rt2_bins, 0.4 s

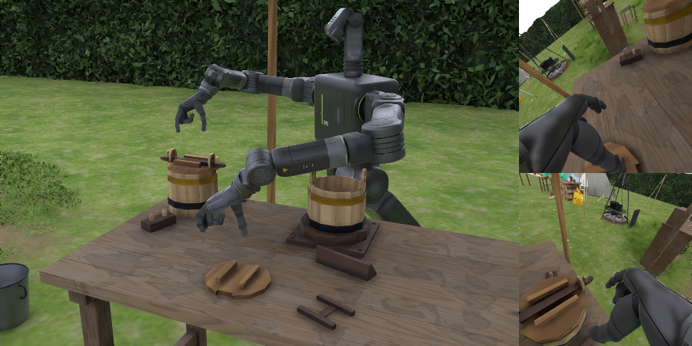R 519 -236 256, 10 41 -91, 97 -25 -1, 51, tips 15 2 124, 15 92 126, 6 43 74, -10 40 66, -21 39 60. L 574 313 106, -4 -9 -100, -79 61 -2, 96, tips 15 10 124, 23 -103 125, 6 -103 125, -10 -41 66, -21 -39 59. Base. Camera 921 1440 638, -35 -88 -31, -93 37 0

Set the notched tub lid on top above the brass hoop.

0 128 128 128 128 128 128 121 128 128 128 128 128 128 128 128 128 128 128 128 128 128 128 126 183 114 140 122 111 0 128 128 128 128 128 128 128 128 128 128 128 128 128 128 128 128 128 128
